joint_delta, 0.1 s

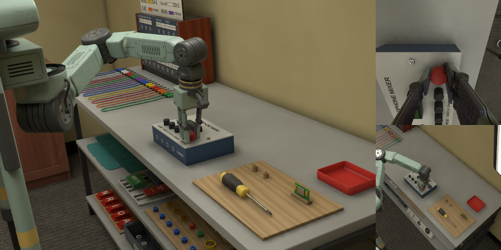R joints -51 104 81 124 76 98 19, 606 -52 83, 1 16 -99, -100 6 0, 26. Torso joints 610. Base. Camera -8 -1182 576, 44 83 -34, 86 -50 -8

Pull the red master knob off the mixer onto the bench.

R463472471500485480530492
